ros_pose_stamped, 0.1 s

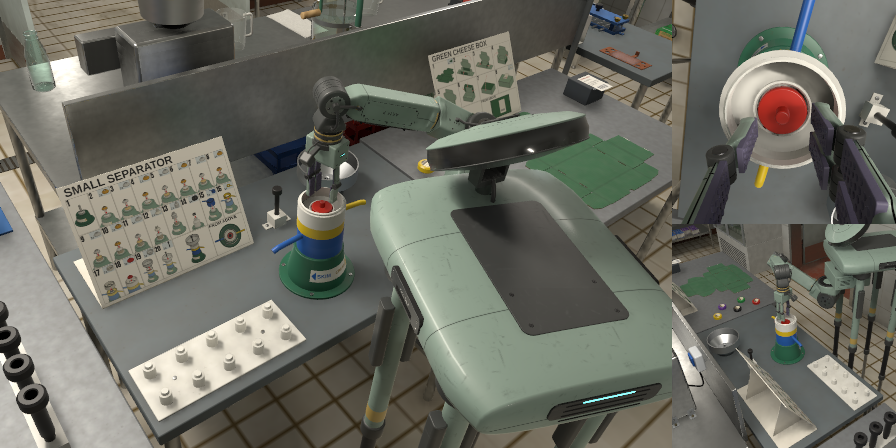R 520 174 267, 0 0 -100, 79 62 1, 44. Base. Camera -557 498 1130, 72 -24 -65, -26 -96 8
pose: {position: {x: 0.5202, y: 0.1736, z: 0.2666}, orientation: {x: 0.437, y: 0.900, z: 0.003, w: 0.001}}
gripper: {position: 0.0441}
base: {forward: 0.0000, left: 0.0000, turn_left: 0.000}

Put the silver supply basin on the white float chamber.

pose: {position: {x: 0.5460, y: 0.1648, z: 0.2796}, orientation: {x: 0.437, y: 0.899, z: 0.002, w: 0.001}}
base: {forward: -0.0002, left: 0.0000, turn_left: 0.000}
